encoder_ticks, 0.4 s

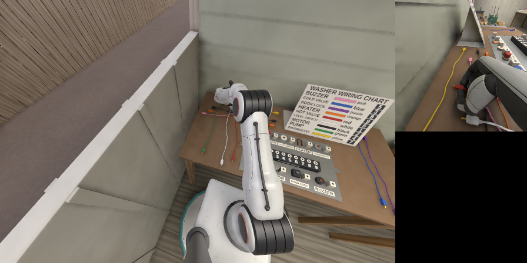R joints -25 57 75 -79 69 150, 799 134 -1, 56 -4 -83, -6 -100 0, 5, tips 24 47 154, 25 85 156, 9 61 104, -14 57 93, -30 55 84. Torso joints 537. Base. Head 22 56. Camera 7 184 751, 51 21 -83, 37 -93 0
1760,2692,2905,1146,2838,3750,5,24,47,154,25,85,156,9,61,104,-14,57,93,-30,55,84,537,0,0,2048,2297,2690

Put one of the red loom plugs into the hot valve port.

1759,2694,2907,1143,2833,3763,0,25,52,154,26,78,156,9,62,105,-14,57,94,-30,55,84,537,0,0,2048,2297,2690
